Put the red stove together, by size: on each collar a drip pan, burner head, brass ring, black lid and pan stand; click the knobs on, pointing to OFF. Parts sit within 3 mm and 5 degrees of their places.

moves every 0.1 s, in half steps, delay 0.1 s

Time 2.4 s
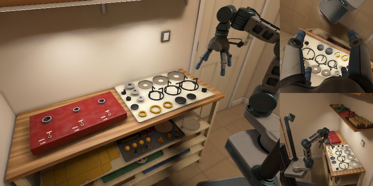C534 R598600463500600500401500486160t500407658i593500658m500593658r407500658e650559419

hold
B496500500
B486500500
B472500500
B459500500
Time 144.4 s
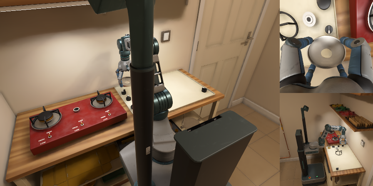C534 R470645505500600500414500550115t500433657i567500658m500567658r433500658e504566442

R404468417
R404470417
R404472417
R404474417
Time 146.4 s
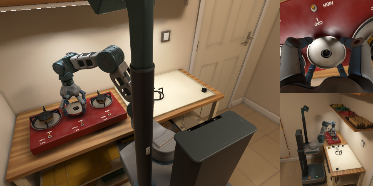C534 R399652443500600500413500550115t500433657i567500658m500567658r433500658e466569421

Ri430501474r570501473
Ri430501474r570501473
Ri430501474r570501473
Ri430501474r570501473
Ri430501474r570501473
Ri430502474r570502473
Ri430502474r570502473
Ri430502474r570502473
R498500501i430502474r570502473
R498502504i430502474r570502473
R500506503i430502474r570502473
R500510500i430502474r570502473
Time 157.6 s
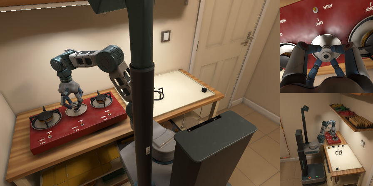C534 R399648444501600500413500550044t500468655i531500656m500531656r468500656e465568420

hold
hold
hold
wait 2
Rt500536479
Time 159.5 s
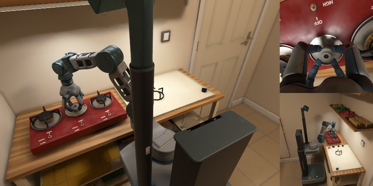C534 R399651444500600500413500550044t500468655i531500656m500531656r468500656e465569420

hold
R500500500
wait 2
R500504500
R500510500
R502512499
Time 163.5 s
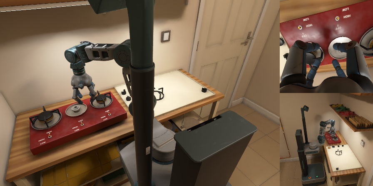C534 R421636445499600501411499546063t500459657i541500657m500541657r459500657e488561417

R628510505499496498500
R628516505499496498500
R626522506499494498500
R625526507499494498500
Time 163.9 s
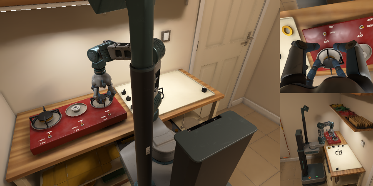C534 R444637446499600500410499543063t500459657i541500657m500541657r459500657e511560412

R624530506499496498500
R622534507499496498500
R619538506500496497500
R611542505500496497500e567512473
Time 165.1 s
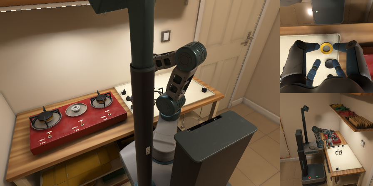C534 R498660449500600500407500536063t500459657i541500657m500541657r459500657e546562406

R500500500
hold
R500506500
R500522500
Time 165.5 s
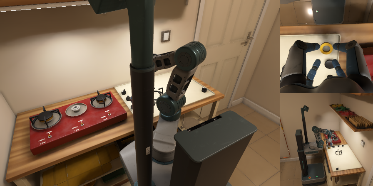C534 R498661449500600500406500535063t500459657i541500657m500541657r459500657e546562406

R500536500
R500542500
R500538500i499500500m500499500r501500500
R500530500t500506498i489500497m500489497r511500497
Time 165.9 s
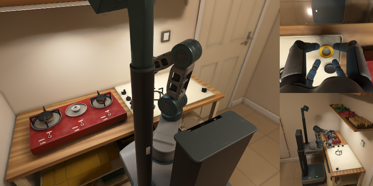C534 R498668448500600500406500535063t500459657i541500657m500541657r459500657e543561410

R500520500t500500501i499500500m500499500r501500500
Rt500508498i487500496m500487496r513500496
R500502500t500499501i500500501m500500501r499500501
Rt500507498i488500497m500488497r512500497
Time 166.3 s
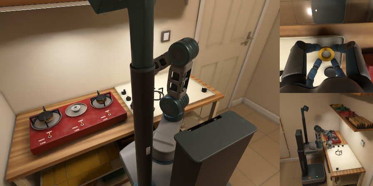C534 R498671449500600500406500535054t500462656i535500656m500535656r465500656e541560413

Rt500513495i477500491m500478491r523500491
Rt500519492i469500485m500470485r531500485
Rm500472486
Rr529500486
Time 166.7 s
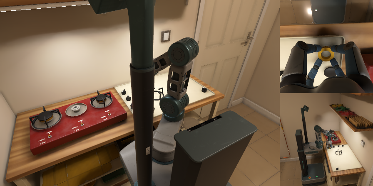C534 R498672449500600500406500535045t500466655i532500656m500531655r468500656e541560413

Rt500516494
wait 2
R497476500
R492448499e530498487
R472422499e530498490
R450412497
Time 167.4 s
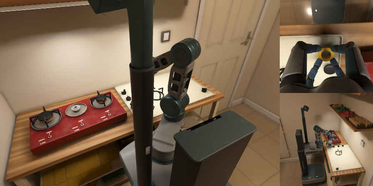C534 R497666449500600500406500535045t500466655i532500656m500531655r468500656e544560411

R419414498
R398424496
R389438495
R384450494
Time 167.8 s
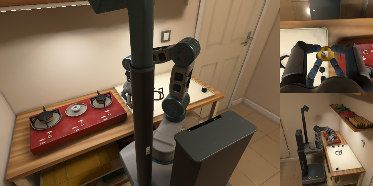C534 R482649448500600500406500535045t500466655i532500656m500531655r468500656e541560413

R379460495
R376466494
R374474494
R374480494
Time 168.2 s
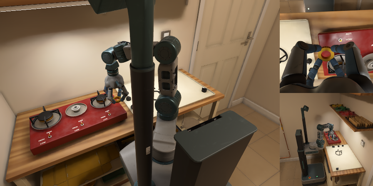C534 R458640447500600500406501535045t500466655i532500656m500531655r468500656e523560420

R374486494501500502500
R374492494
R374500494
R376508494
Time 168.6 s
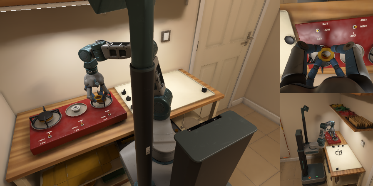C534 R431637445501600500406501535045t500466655i532500656m500531655r468500656e499563425

R386516494
R401524494
R423534497
R444538499
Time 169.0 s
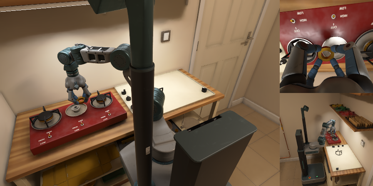C534 R407640444501600500406501535045t500466655i532500656m500531655r468500656e477570426

R468536501
R486528501
R497516500
hold
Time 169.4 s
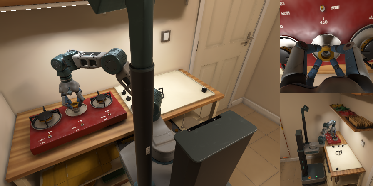C534 R399647444500600500406500535045t500466655i532500656m500531655r468500656e468574426

hold
hold
hold
R500500500
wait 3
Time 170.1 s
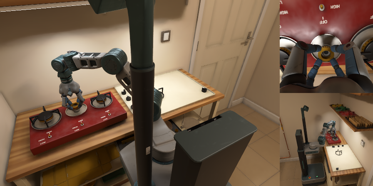C534 R399648444500600500406500535045t500466655i532500656m500531655r468500656e469574426

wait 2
R498502501
R498506501
R500510500
R502510499
R503510500
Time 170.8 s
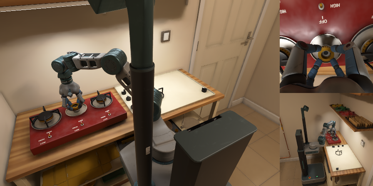C534 R399650444500600500406500535045t500466655i532500656m500531655r468500656e468574426

R500506500
R500502500
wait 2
Rt500512496i477500490m500479490r523500490
R500498500t500504499i492500497m500493497r508500497
Rt500499500i501500500m500501500r499500500
Rt500497500i503500500m500503500r497500500
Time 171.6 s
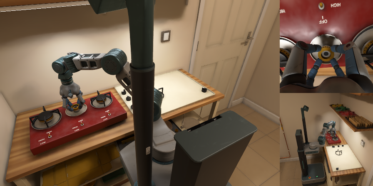C534 R399651444500600500406500535047t500465655i533500656m500531656r467500656e468575426

Rt500495500i505500500m500505500r495500500
Rt500492501i509500501m500510501r491500501
Rm500510501
Rt500496501i506500501m500507501
R503488500t500496501i506500501m500507501r494500501
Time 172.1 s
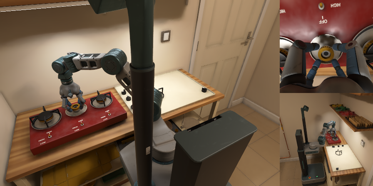C534 R399650444500600500406500535064t500457656i541500657m500540656r459500656e468575426

R510464503t500496501
R530448507
R562446516500498500500i502500500r498500500
R592456524
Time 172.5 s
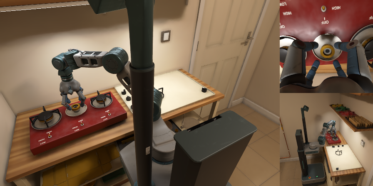C534 R401644444500600500406500535074t500453657i546500657m500547657r454500657e471572426

R613470531
R621484532499498498500
R624496533
R624504533499498498500
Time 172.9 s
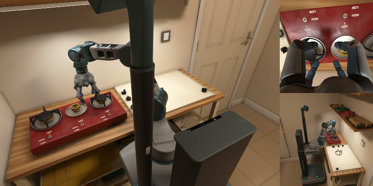C534 R423638450499600500406499534075t500453657i547500657m500547657r453500657e491565427

R624510533
R623516531499498498500
R623524531
R620530531502498499500
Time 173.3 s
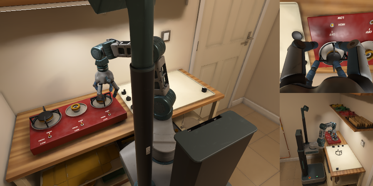C534 R446639456499600500406499533075t500453657i547500657m500547657r453500657e513561425

R618534532502498499500
R610540531
R597548527499498498500e551502495
R580550521
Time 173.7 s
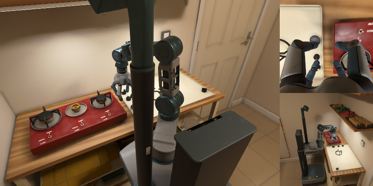C534 R473647464499600500405499531075t500453657i547500657m500547657r453500657e528560421

R560550513
R534546509
R516538505
R508524501
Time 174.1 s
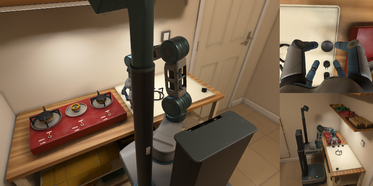C534 R486657467500600500405500530075t500453657i547500657m500547657r453500657e533561422

R503510500
hold
hold
R500518500
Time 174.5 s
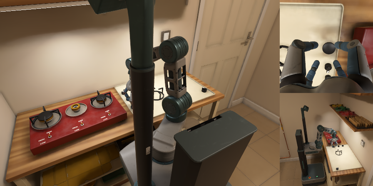C534 R488661467500600500405500531075t500453657i547500657m500547657r453500657e532561422

R500536500
R500544500
R500540500
R500532500
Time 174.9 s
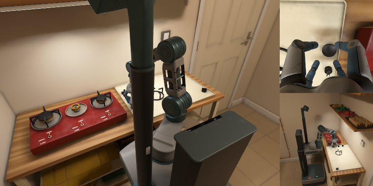C534 R488667467500600500405500531075t500453657i547500657m500547657r453500657e530562425

R500522500
R500512500
hold
Rt500505500i495500500m500495500r505500500
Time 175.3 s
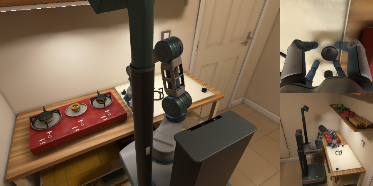C534 R488671467500600500405500531075t500453657i547500657m500547657r453500657e528562427

hold
hold
Rt500505500i495500500m500496500r504500500
Rt500505500m500496500r504500500
Ri495500500m500496500r504500500
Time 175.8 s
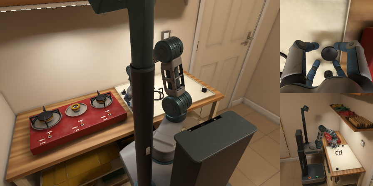C534 R487671467500600500405500531067t500457657i544500657m500543657r457500657e528562427

Rt500505500i495500500m500496500r504500500
Rm500496500r504500500
Rt500505500i495500500m500496500r504500500
Rt500505500i495500500m500496500r504500500
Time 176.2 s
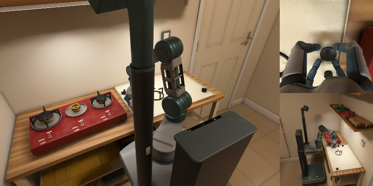C534 R487671467500600500405500531057t500463657i540500657m500539657r461500657e528562427

Ri495500500m500496500r504500500
Rt500504500i495500500m500495500r504500500
Rt500502499i496500499m500496499r503500499
Rt500509496i485500495m500485495r513500495
Rt500515494i476500490m500475490r522500491
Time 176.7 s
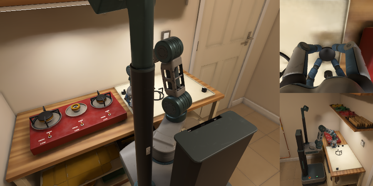C534 R487671467500600500405500530050t500467657i536500657m500536657r467500657e528562427

Rt500517493i473500488m500473488r524500489
Ri474500489
hold
hold
R499476498
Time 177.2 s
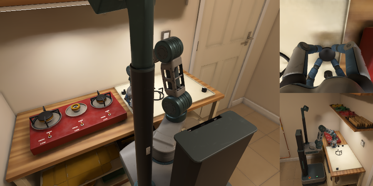C534 R487671467500600500405500531047t500469656i535500657m500535657r469500656e528562427

R493446498
R471418491
R445406486
R417408479
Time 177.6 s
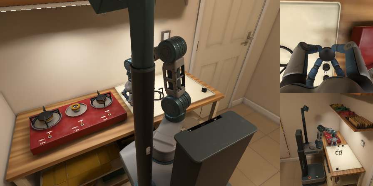C534 R484659466500600500405500531047t500469656i535500657m500535657r469500656e531561423

R401418474
R389434470
R382446468
R376456467
